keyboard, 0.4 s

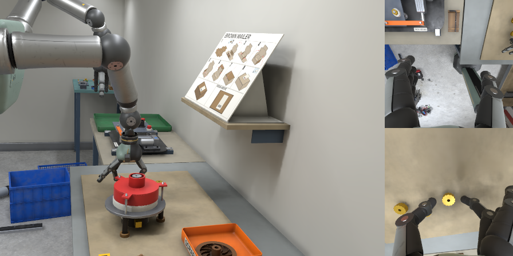R -196 534 1309, 1 100 0, -99 1 -16, 49, tips 0 -35 145, 23 102 129, 0 32 147, -23 100 132. L -376 260 1629, 0 100 0, 24 0 -97, 126, tips 0 76 145, 23 -74 147, 0 -74 147, -23 -74 147. Base. Camera 572, 2 23 97, 100 -8 0

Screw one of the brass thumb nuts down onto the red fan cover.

R> f5 x32 thumb 0 12 0 middle 0 -12 0
